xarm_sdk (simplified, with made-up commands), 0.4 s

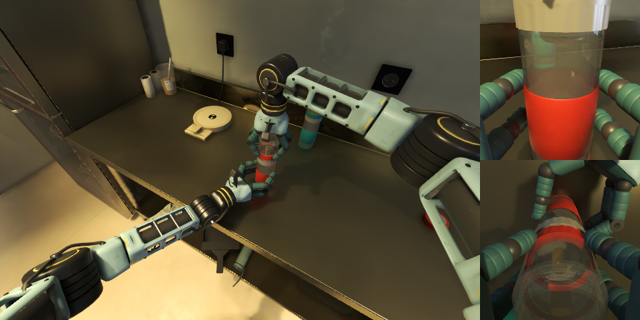R 566 -127 169, 1 -1 -100, 35 94 0, 35, tips 19 -25 130, 19 26 130, -19 31 131, -19 -31 131. L 566 -122 72, 56 -83 0, -83 -56 0, 50, tips 19 34 131, 19 -32 131, -19 -32 131, -19 34 131. Base. Camera 133 -8 588, 69 -6 -72, -9 -100 0
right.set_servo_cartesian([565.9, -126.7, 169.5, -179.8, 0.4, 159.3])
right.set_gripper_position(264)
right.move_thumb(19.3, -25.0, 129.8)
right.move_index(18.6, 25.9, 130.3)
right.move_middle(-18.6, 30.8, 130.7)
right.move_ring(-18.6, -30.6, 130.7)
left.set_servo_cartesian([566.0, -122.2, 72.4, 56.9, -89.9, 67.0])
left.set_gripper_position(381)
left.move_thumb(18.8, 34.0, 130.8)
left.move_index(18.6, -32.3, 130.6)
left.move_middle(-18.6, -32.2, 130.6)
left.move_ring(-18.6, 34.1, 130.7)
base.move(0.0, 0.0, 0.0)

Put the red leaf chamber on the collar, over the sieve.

right.set_servo_cartesian([566.2, -126.7, 168.6, -179.8, 0.2, 162.5])
right.set_gripper_position(343)
right.move_thumb(19.8, -30.9, 129.9)
right.move_index(18.6, 32.1, 130.3)
right.move_middle(-18.6, 36.5, 130.7)
right.move_ring(-18.6, -36.3, 130.7)
left.set_servo_cartesian([565.8, -122.3, 70.9, -92.8, -89.7, 216.7])
left.set_gripper_position(267)
left.move_thumb(18.6, 5.6, 123.4)
left.move_index(20.6, 11.0, 110.5)
left.move_middle(-16.6, 11.9, 109.6)
left.move_ring(-16.6, -10.8, 109.7)
base.move(-0.1, 0.0, 0.0)
